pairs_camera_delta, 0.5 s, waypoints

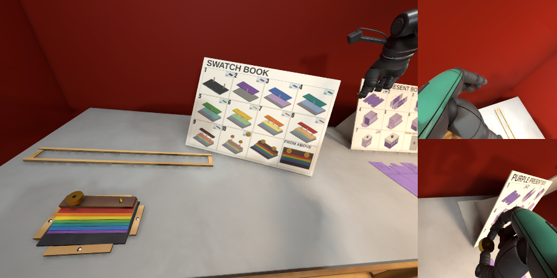R 527 -141 484, -4 86 51, 71 -34 62, 10, tips 18 30 106, 18 63 108, 7 45 62, -10 43 56, -22 42 51. L -323 -22 -177, 16 -21 97, 98 12 -13, 96, tips 15 12 123, 21 -106 124, 4 -106 125, -13 -107 122, -28 -104 102. Base. Head -20 14. Camera 309, 13 -81 -57

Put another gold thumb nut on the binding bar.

R: position x=-99 y=-83 z=-62 rotation rx=-1.7 ry=-24.4 rz=-19.6 grip=-10 thumb thumb_x=+0 thumb_y=+4 thumb_z=-3 index index_x=+1 index_y=-7 index_z=-3 middle middle_x=+0 middle_y=-1 middle_z=+1 ring ring_x=-1 ring_y=-1 ring_z=+1 little little_x=+1 little_y=+0 little_z=+1 | L: position x=-1 y=+0 z=+0 rotation rx=-0.2 ry=-0.1 rz=+0.0 | base forward=+0 left=+0 turn_left=+0.0 | head pan=+0.2 tilt=+0.0
